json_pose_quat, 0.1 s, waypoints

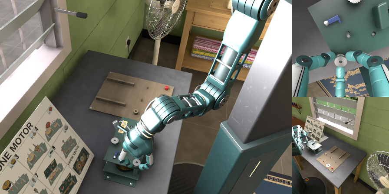R -10 379 96, 1 0 -100, -2 -100 0, 26, tips 0 -21 152, 18 11 152, -19 11 153. Base. Camera -456 617 892, 63 -34 -70, -40 -91 9
{"arm": {"position": [-0.010, 0.379, 0.096], "rotation": [0.000, -1.000, 0.009, -0.003], "gripper": 0.026, "thumb": [0.000, -0.021, 0.152], "index": [0.018, 0.011, 0.152], "middle": [-0.019, 0.011, 0.153]}, "base": [0.000, 0.000, 0.000]}

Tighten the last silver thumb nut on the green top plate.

{"arm": {"position": [-0.010, 0.379, 0.095], "rotation": [0.000, -0.996, 0.092, 0.000], "gripper": 0.020, "thumb": [0.000, -0.018, 0.152], "index": [0.015, 0.009, 0.152], "middle": [-0.015, 0.009, 0.152]}}
